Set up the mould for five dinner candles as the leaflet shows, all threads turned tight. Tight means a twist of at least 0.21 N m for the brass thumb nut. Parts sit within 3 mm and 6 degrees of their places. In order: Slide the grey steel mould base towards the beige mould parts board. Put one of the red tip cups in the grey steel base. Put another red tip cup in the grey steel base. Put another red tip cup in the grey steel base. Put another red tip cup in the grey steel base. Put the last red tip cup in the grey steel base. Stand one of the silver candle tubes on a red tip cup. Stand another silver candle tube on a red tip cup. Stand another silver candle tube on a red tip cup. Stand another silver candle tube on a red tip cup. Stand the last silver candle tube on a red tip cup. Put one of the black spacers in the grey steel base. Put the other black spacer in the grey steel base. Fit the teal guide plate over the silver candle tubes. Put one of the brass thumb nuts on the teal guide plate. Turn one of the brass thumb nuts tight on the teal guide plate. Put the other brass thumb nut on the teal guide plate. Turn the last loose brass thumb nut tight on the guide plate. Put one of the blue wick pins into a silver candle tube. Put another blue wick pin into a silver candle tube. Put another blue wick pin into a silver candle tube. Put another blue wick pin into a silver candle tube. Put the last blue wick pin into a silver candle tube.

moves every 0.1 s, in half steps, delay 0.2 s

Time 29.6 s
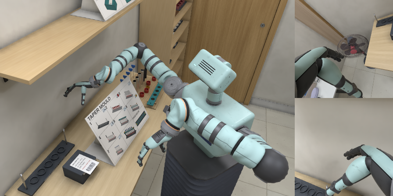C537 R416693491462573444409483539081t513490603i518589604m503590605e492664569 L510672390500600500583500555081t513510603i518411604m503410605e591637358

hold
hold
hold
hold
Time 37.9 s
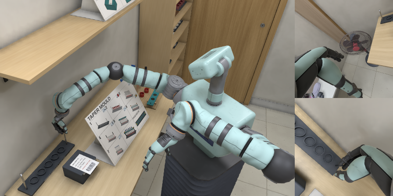C537 R403736475535593486415538537013t513527604i518552605m503552606e466667518 L512672388501600500582499557081t513510603i518411604m503410605e593637358

R506512506
R507500507
R507496507
R507496510
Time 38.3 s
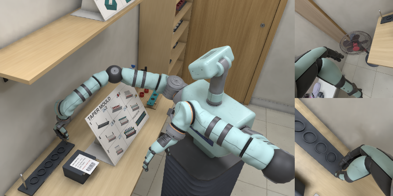C537 R404741475535593485415538537013t513527604i518552605m503552606e465669519 L513672388501600500582499557081t513510603i518411604m503410605e593637358

R507496513
R509494517
R513496527
R517496539
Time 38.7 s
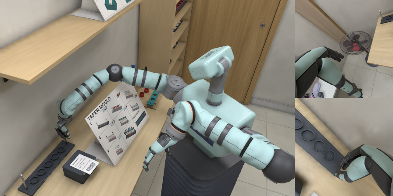C537 R405741477535593485415538537013t513527604i518552605m504552606e466668521 L513672388501600500582499558081t513510603i518411604m503410605e593637358

R522496555m499499499
R526498570
R529498582m496497499
R529498585m496497499
